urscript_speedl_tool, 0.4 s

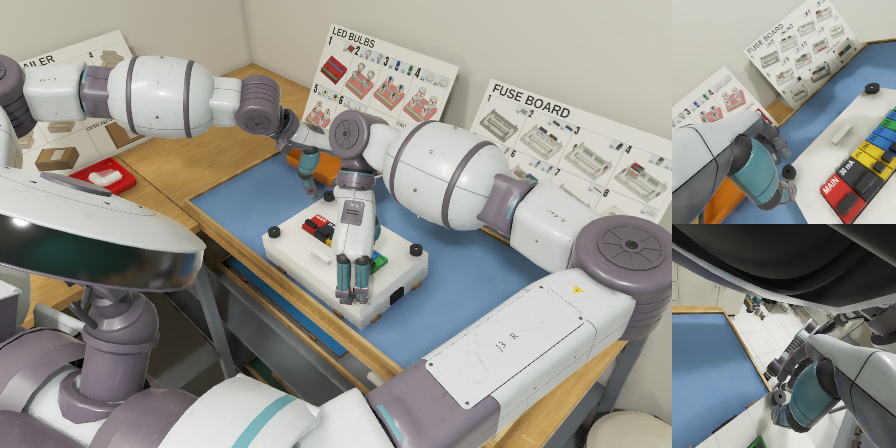R 1 712 675, -1 100 0, -27 0 -96, 38, tips 22 29 154, 34 87 154, 9 87 154. L -60 711 955, -1 100 1, -88 0 -48, 37, tips 22 -29 153, 34 -87 154, 9 -87 154. Camera 824, -4 65 76, 100 6 0

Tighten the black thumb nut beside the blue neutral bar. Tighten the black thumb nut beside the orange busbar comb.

speedl(in_tool([-0.001, -0.001, 0.034, 0.00, 0.00, 0.00]), a=5) # right
rq_move(186) # right
set_thumb([0.000, 0.012, 0.000]) # right
set_index([0.000, -0.005, 0.001]) # right
set_middle([0.000, -0.006, 0.002]) # right
speedl(in_tool([0.000, -0.003, 0.033, -0.01, -0.01, 0.00]), a=5) # left
rq_move(180) # left
set_thumb([-0.001, -0.005, 0.000]) # left
set_index([0.001, 0.007, 0.000]) # left
set_middle([-0.001, 0.006, -0.001]) # left
